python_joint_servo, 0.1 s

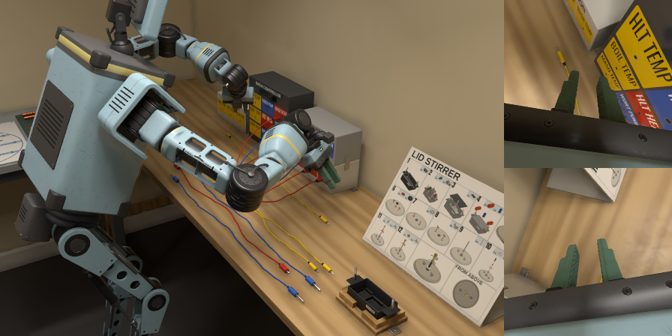R joints 67 61 -38 108 -147 101 -91, 532 -492 134, 34 -51 -79, -88 -47 -8, 26. L joints 124 11 -109 86 -110 95 -54, 587 107 150, 40 46 -80, 76 -64 1, 26. Torso joints 422. Base. Camera -505 -1606 970, 49 74 -47, 83 -55 0
right.servo_j([1.164, 1.059, -0.659, 1.877, -2.566, 1.758, -1.582])
right.gripper.move(0.026)
left.servo_j([2.168, 0.186, -1.905, 1.509, -1.928, 1.650, -0.940])
left.gripper.move(0.026)
torso.move(0.422)
base.move(0.000, 0.000, 0.000)

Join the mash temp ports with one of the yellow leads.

right.servo_j([1.267, 1.033, -0.762, 1.775, -2.564, 1.802, -1.553])
left.servo_j([2.144, 0.219, -1.921, 1.482, -1.914, 1.683, -0.866])
